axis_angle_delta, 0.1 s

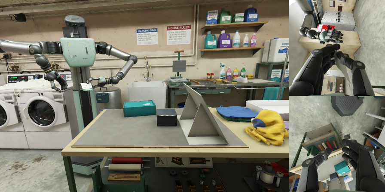R 421 -208 1032, 0 38 -93, -71 66 27, 27, tips 0 -23 145, 23 21 146, 0 22 147, -23 21 146. L 408 -5 1055, -1 -100 0, 0 0 -100, 0, tips 0 7 144, 23 -1 145, 0 -7 147, -23 -2 146. Base. Camera 1705 -168 1222, -85 46 -24, 48 87 -4

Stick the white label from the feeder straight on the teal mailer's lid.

right position: 0.0 0.4 0.1; rotation: -0.93 0.15 0.34 0.1; gripper: 2.7; thumb: 0.0 0.0 0.0; index: 0.0 0.0 0.0; middle: 0.0 0.0 0.0; ring: 0.0 0.0 0.0
left position: 0.0 0.4 0.0; rotation: -1.00 0.00 -0.03 0.2; thumb: 0.0 -0.6 -0.3; index: 0.0 0.0 0.0; middle: 0.0 0.8 -0.3; ring: 0.0 0.2 -0.1
base: 0.9 2.4 -1.0
